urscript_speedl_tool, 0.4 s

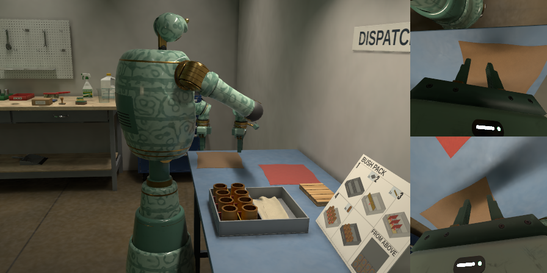R 193 537 1873, 0 100 0, -24 0 -97, 37. L -6 535 1891, 0 100 0, 16 0 99, 35. Base. Camera 634, 0 24 97, 100 -1 0

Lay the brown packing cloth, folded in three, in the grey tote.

speedl(in_tool([0.001, -0.009, 0.019, 0.00, 0.01, -0.52]), a=5) # right
rq_move(169) # right
speedl(in_tool([0.007, -0.050, 0.024, 0.00, 0.00, -0.39]), a=5) # left
rq_move(173) # left
set_base([0.000, 0.000, 0.000])
